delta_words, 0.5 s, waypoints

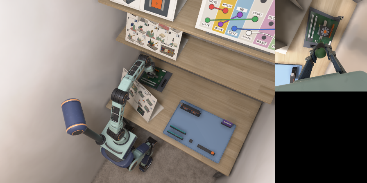R -179 1597 925, 13 97 18, -1 -18 98, 31. Base. Camera 1800, -18 89 42, 98 19 0

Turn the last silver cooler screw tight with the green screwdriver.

R left 2 up 2 away 4 tipnear 7 ccw 56 tipright 11 close 6 B500500500
